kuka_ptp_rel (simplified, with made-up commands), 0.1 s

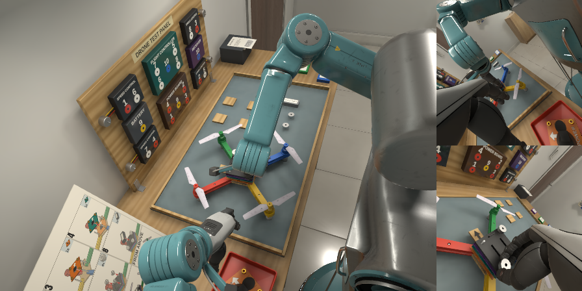R joints 131 0 -115 105 100 -97 164, 455 -58 100, 1 0 -100, 37 -93 1, 14, tips 15 31 124, 24 59 126, 6 60 125. L joints 130 71 -101 128 123 -63 -32, 395 195 182, 0 0 -100, -8 100 0, 96, tips 15 12 123, 21 -104 125, 4 -106 125. Torso joints 170. Base. Camera 234 378 778, 38 -54 -75, -88 -47 -11

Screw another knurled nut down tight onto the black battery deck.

R: PTP_REL {A1 0.74, A2 1.12, A3 0.22, A4 3.27, A5 -3.40, A6 1.36, A7 -3.74}
R: GRIP(14.9)
R: SET_thumb({thumb_x -0.1, thumb_y -2.1, thumb_z 0.0})
R: SET_index({index_x -0.2, index_y 1.2, index_z 0.1})
R: SET_middle({middle_x 0.0, middle_y 1.2, middle_z 0.1})
L: PTP_REL {A1 0.00, A2 -0.06, A3 0.00, A4 -0.04, A5 0.00, A6 0.00, A7 0.02}
